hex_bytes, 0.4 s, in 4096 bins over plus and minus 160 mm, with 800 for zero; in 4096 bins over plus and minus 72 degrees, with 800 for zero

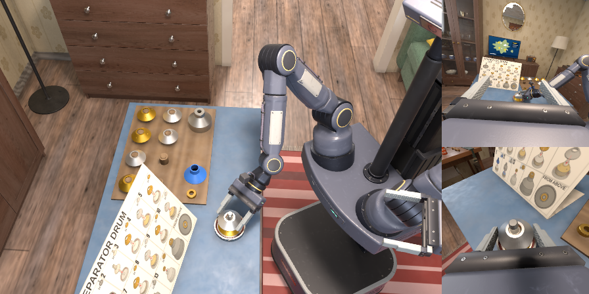R 24 1155 627, -58 59 -57, -70 0 71, 75. L 369 801 437, -96 7 27, 26 -8 96, 110. Base. Camera 1213, 0 78 62, 100 0 0

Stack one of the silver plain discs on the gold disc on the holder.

72C80289280080080033A800800800800800800000800800800
